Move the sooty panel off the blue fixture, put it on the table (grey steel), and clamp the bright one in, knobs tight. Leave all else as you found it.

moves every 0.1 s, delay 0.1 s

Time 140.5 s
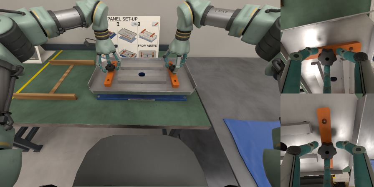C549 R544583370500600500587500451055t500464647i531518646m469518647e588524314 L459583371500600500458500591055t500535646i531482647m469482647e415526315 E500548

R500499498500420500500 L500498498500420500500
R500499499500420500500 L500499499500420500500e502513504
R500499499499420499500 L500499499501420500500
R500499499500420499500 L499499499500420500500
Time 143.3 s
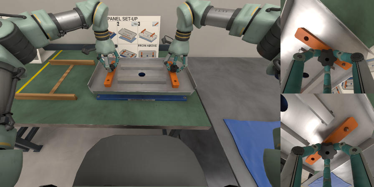C549 R544583370501600500599499513034t500475645i522513645m478512645e588523313 L459583371500600500412500548034t500525644i522488645m478488645e415528315 E500548

R501497498501580500500 L500495498500580500500
R501497498501581500500 L500495498500580500500
R501497498501581500500 L500495498500580500500
R501497498501581500500 L500495498500581500500m528516483
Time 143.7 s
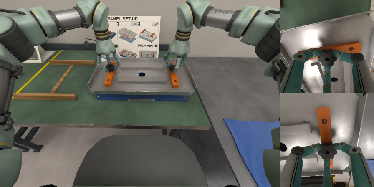C549 R544583370500600500575500433034t500475645i522513645m478512645e588525314 L459583371500600500479500598034t500525644i522488645m478488645e415526315 E500548

R500497498500580500500 L500495498500581500500
R500497498500580500500 L500495498500580500500
R500497498500580500500 L500495498500580500500
R501497498501580500500 L500495498500580500500
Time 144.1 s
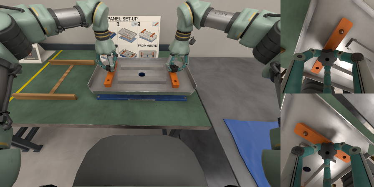C549 R544583370500600500509500400034t500475645i522513645m478512645e589527314 L459583371500600499552501586034t500525644i522488645m478488645e416523314 E500548

R500497498501580500500e498513504 L500495497500581500500
R500497498501581500500 L500495497500581500500
R500497498500581500500 L500495498500580499500
R500497498500581500500 L500495498500580499500
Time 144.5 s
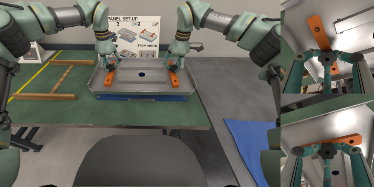C549 R544583370500600500423500436034t500475645i522513645m478512645e589530315 L459583370499600500600501506034t500525644i522488645m478488645e416522314 E500548

R500497498500580500500 L500495498500580500500
R500497498501580500500 L500495498500580500500
R500497498501577500500t500516493i478487488m524489488 L500495498500577500500t500484492i478512488m521513488
R500497498500560500500t500506498i492495497m508496497 L500495498500561500500t500494498i492504497m508505497
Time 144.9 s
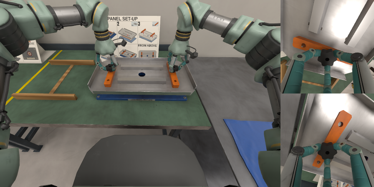C549 R544583370500600500402500517034t500475645i522512645m478512645e589534316 L459584371500600500570500428034t500525644i522488645m478488645e417521313 E500548

R500497498500540500500t500499500i500501500m499500500 L500495498500541500500t500501500i501500500m499500500
R500497498500521500500t500498500i501501500m498501500 Lt500502500i502499500m499499500
Rt500497500i502502500m498501500 Lt500503500i502499500m498498500
Rt500497500i502502500m497501500 Lt500503500i503499500m498498500
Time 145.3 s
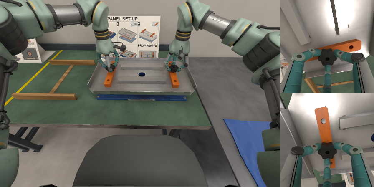C549 R544583370500600500424500565039t500473646i525513646m476514646e589536316 L459583371500600500523500403039t500528645i524487645m476487646e417520313 E500548

Rt500493500i505504500m494503500 Lt500506501i506497500m494496500
Rt500494501i505503501m493504501 Li506496500m494496500
Rt500495501m495503501 Lt500505501i504497501m496497501
Lm498498501
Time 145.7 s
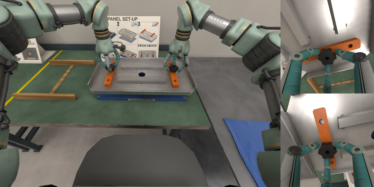C549 R544583370500600500426500568050t500467646i528517646m471516646e589536317 L459582371500600500520500402050t500533646i529484646m471484646e417520314 E500548

R500499498i501501500
L500500498
L500501498
Ri501500500
hold
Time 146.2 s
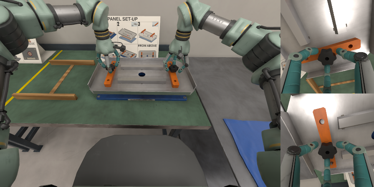C549 R544583370500600500426500568055t500465647i530518646m469518647e589536317 L459583371500600500520500402055t500535646i531482646m469482647e417520314 E500548

hold
R500499499500476500500 L499499499500477500500
R500499499500452500500 L499499499500453500500
R500498499500432500500 L499499499500433500500
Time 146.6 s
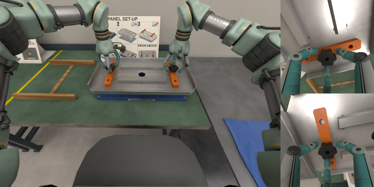C549 R544583370500600500424500564055t500465647i531518646m469518647e589536317 L459583371500600500524500403055t500535646i531482646m469482647e417520314 E500548

R500498498500425500500 L500499498501424500500
R500498498500422500500 L500499498501421500500e500509503
R500498498500421500500 L500499498501420500500
R500499499500420500500 L500499499500420500500
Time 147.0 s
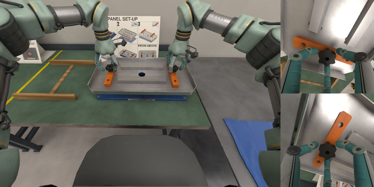C549 R544583370500600500400500495055t500465647i531518646m469518647e589532316 L459583371500600500584500445055t500535646i531482646m469482647e417521314 E500548

R499498499500420500500 L500498499500420500500
R499499499500420500500 L500498499500420500500
R500498499500420500500 L500498498501420500500
R500499498500420500500 L500499498501420500500
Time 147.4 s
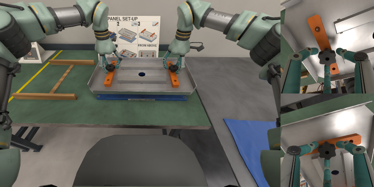C549 R544583370500600500438500421055t500465647i531518646m469518647e589529315 L459583371500600500596500528055t500535646i531482646m469482647e416523314 E500548

R500499498500420499500 L500499498500420500500
R500498498500419500500 L500499499500420500500
R500499499500419500500 L500499499500419500500
R500499499500420500500 L500499499500419500500
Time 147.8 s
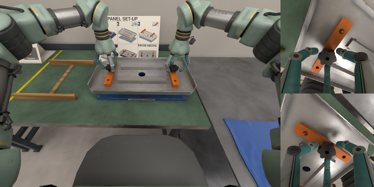C549 R544583370500600500520500402055t500465647i531518646m469518647e588526315 L459583371500600500542500591055t500535646i531482646m469482647e416524315 E500548

R500498499500420500500 L500499498500420500500
R500498499500420500500 L500499498500420500500
R500498498500420500500 L500499498500420500500e501512504
R500499498500420500500 L500499498500420500500
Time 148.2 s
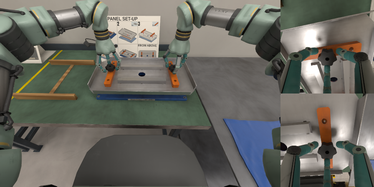C549 R544583370500600500587500451055t500465647i531518646m469518647e587524314 L459583371500600500458500591055t500535646i531482646m469482647e415526315 E500548

R500499499500420500500 L500499499500420501500
R500499499500420500500 L500499499500420501500
R500499499500420500500 L500499499500420501500
R500498499500420500500 L500498499501420500500
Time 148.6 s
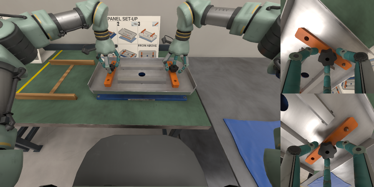C549 R544583370500600500597500524055t500465647i531518646m469518647e587522314 L459583371500600500407500538055t500535646i531482646m469482647e415529316 E500548

R500499498500423499500t500504500i497498500m504498500 L500498498501423500500t500497500i497502500m504502500
R500498498500440500500t500512500i490494500m511494500 L500499498501439500500t500489500i490506500m511506500
R500498498500460500500t500512500 L500499498500460500500i490506500m511506500
R500499499500479500500t500507500i490495500m510495500 L500499499500479500500t500489500i491505500m504502500
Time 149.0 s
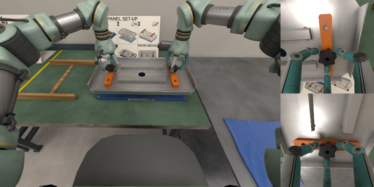C549 R544583370500600500540500592048t500469647i528516646m472516647e587520313 L459583371500600500414500449048t500532646i528484647m472484647e414532316 E500548

R500499499t500508496i489494495m512493494 Lt500494497i489506495m512507494
Rt500517491i477487487m524486486 Lt500485492i478512487m523514486
Rt500519490i476486485m524486484 Lt500485492i477512486m524515486
Ri478487487m523487486 Lt500484492i477512487m523514487
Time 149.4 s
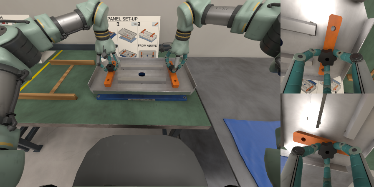C549 R544583370500600500522500598036t500474646i523513646m477513646e587520313 L459583371499600500425499434037t500526646i523487646m477486646e415532317 E500548

R500497498500500500500t500520491i476486486m525487485 L499497498t500482491i475512485m525515485
Rt500522489i473484483m528485482 Lt500479490i472514483m528516483
Rt500523488i472483482m530484481 Lt500478489i470515481m529517481
R500497498500504500500 L500497498500504500500
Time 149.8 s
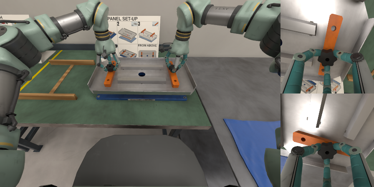C549 R544583370500600500522500598035t500475645i522513645m477512646e587520313 L459584371499600500425499434035t500525645i523488645m478487645e414532316 E500548

R500497498500524500500 L500497498500524500500
R500497498500547500500e498507504 L500497498500547500500
R500497498500566500500 L500497498500565500500
R500497498501575500500 L500497498500574500500
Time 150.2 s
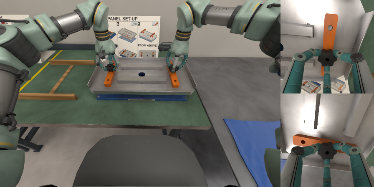C549 R544583370500600500540500592034t500475645i522513645m478512645e587521313 L459584371500600500414499449035t500525645i522488645m478487645e414532316 E500548

R500497498501578500500 L500497498500578500500
R500497498500579500500 L500497498500580500500
R500497498500580500500 L500497498500580500500
R500497498500580500500i473482482m530485481 L500497498500580500500
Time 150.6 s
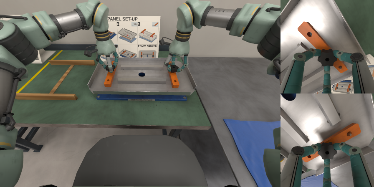C549 R544584370500600500594500534034t500475645i522513645m478512645e588523313 L459584371500600500404500528035t500525645i522488645m478487645e415529315 E500548

R500497498501580500500 L500497498500580500500
R500497498501580500500 L500497498500580500500
R500497498501580500500 L500497498500580500500
R500497498500580500500 L500497498500580500500i470514481m528518482
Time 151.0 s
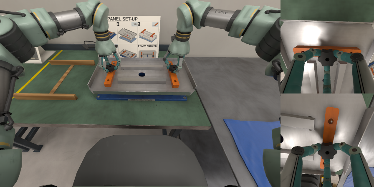C549 R544584370500600500587500451034t500475645i522513645m478512645e588524314 L459584371500600500458500591035t500525645i522488645m478487645e415526315 E500548

R501497498500580500500 L500497498500580500500
R501497498500580500500 L500497498500580500500
R501497498501580500500 L500497498500580500500
R501497498501580500500e498514505 L500497498500580500500
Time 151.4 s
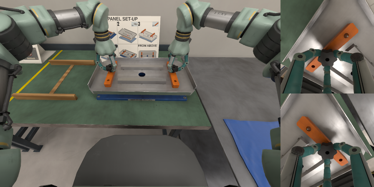C549 R544584370500600500531500405034t500475645i522513645m478512645e588526314 L459584371500600500531500595035t500525645i522488645m478487645e415524314 E500548

R500497498501580500500 L500497498500580500500
R500497498500580500500 L500497498500580500500
R500497498500580500500 L500497498500580500500
R500497498500580500500i473481481 L500497498500580500500
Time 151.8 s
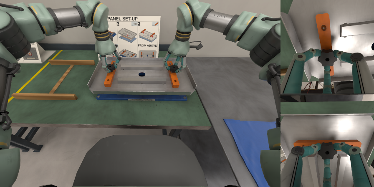C549 R544584370500600500448500414034t500475645i522513645m478512645e589530315 L459584371500600500592500539034t500525645i522488645m478487645e416522314 E500548

R500497498501580500500 L500497497500580500500
R501497497501576500500 L500497497500576500500
R501497496500557500500i469484481m526481482 L499497497500556500500
R500497495500534500500i465487480m522478483 L498497496500534500500i476519483m535513480
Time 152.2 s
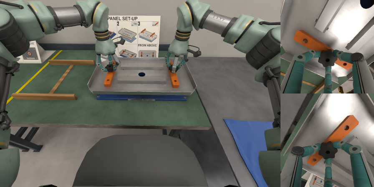C549 R544584370500600500400500492036t500475645i527509645m483517645e589533315 L459584371500600500585500447036t500525645i518484645m474490646e416521313 E500548

Rt500522489i462490479m518474484 Li481522484m539509480
Li483523485m540508479
Ri461493480m516472484
Ri460493480m515471484 Li482525484m540507479
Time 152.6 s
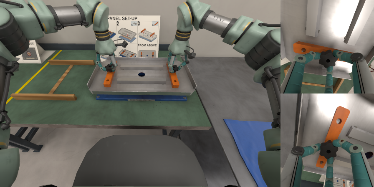C549 R544584370500600500402500519037t500475645i530507645m486519644e589534315 L459584370500600500567500426036t500525645i515483644m471493646e416520313 E500548

Ri460494480m515470483 L497497496500505500500
L497497496500525500500
Rt501522489i460495480m515469483 L497497496500545500500i482526483m539506479
L497497496501544500500
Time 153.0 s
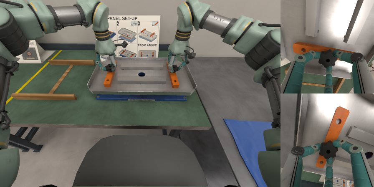C549 R544584370500600500402500519036t500475645i529508645m484518645e589534315 L459584370500600499566500425035t500525645i517484644m473491646e417520313 E500548

L497497496501531500500t499479489i483527483m540505479
Rt501522489i463493480m519471482 Lt499479489i483529483m540503479
L496497497500508500500
Rt501522489m519470481 Lt499479489i485531483m542501479
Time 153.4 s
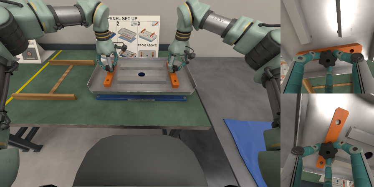C549 R544584370500600500402500519035t500475645i526510645m481516645e589534315 L460584370500600500533500405036t500525645i516483644m472492646e416520313 E500548

Rt501522489i462494479
Lt499478490i485533483m543500479
Rt501517493i470492485m518477486 Lt499483492i487525487m535502484
Rt500506498i490498497m506493497 Lt500494498i495507497m511502497
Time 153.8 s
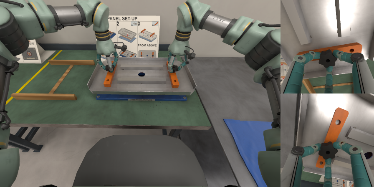C549 R544584370500600500402500519035t500475645i525511645m480515645e589534315 L459584370500600500532500405036t500525645i516483644m472492646e417520313 E500548

Rt500499500i501500500m500501500 Lt500501500i501500500m499500500
Rt500498500i502501500m499501500 Lt500502500i502499500m499499500
Rt500497500i502501500m497500500 Lt500503500i504499500m499498500
Rt500497500i502502500m497500500 Lt500502500m498498500
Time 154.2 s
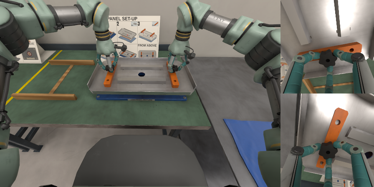C549 R544583370500600500402500521040t500473645i527511646m479518646e589534316 L459584371500600500530500405041t500528645i517480645m470492646e417520313 E500548

Ri502501500 Lm498498500
Rt500499499i501501500 Lt500500499
R500498499t500497500i502502500m496501500 L499498499t500503499i506500500m498497500
R500492498t500487500i508507500m489504500 L500492499t500513500i515497501m494492500
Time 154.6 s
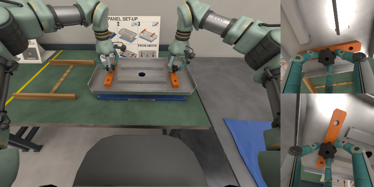C549 R544583370500600500402500522045t500470645i529512645m476518646e589534316 L459583371500600500529500404046t500531645i521479645m468490646e417520314 E500548

R500483498t500487501i508508501m488504501 L500483498t500515501i518498501m494491500
R500470498t500491501 L500470497t500509501i512499501m496492500
R500461495i503504501 L499461495t500502501i505500501
R502458485m498500500 L496459485
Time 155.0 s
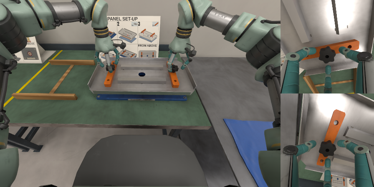C549 R544579370500600500402500522067t500457646i536519646m465521647e588531316 L459580371500600500528500404070t500544646i536478646m463481646e418518313 E500548

R506461472 L493461472
R510466458m499500500 L489466458m500499500
R512470448 L487470448
R513472442 L485472442
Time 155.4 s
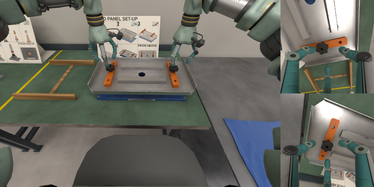C549 R546567364500600500402500522069t500457646i537521647m464522647e592524312 L457568365500600500528500404070t500543646i537478647m463479646e414510308 E500548

R513474441 L485474442
R512478448 L486478449
R510482458 L489483459
R506489473 L493489473
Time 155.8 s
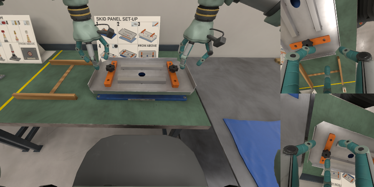C549 R550559347500600501402500521069t500457646i537521647m463522647e603520305 L453560348500600501528501404070t500543646i537478647m463479646e402505298 E500548

hold
hold
L499498498
hold
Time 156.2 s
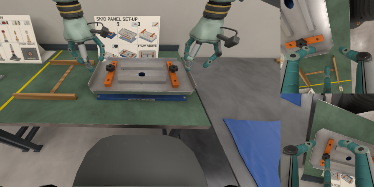C549 R551557340500600500402500522069t500457646i537521647m463522647e606519302 L451557342500600500528500404070t500543646i537478647m463479646e398503295 E500548

hold
hold
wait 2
R500500499
hold
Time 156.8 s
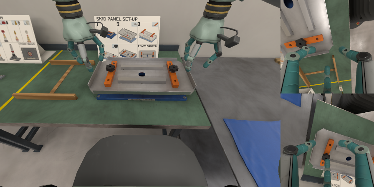C549 R551557340500600500402500521069t500457646i537521647m463522647e606519302 L451557341500600500528500404070t500543646i537478647m463479646e398503295 E500548

hold
hold
hold
hold
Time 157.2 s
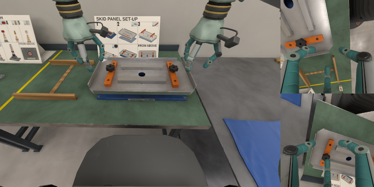C549 R551557340500600500402500521069t500457646i537521647m463522647e606519302 L451557341500600500528500404070t500543646i537478647m463479646e398503295 E500548

hold
hold
hold
hold
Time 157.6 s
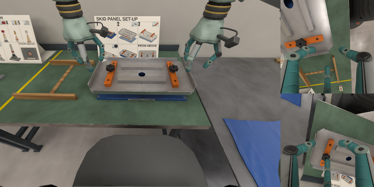C549 R551557340500600500402500521069t500457646i537521647m463522647e606519302 L451557341500600500528500404070t500543646i537478647m463479646e398503295 E500548

done
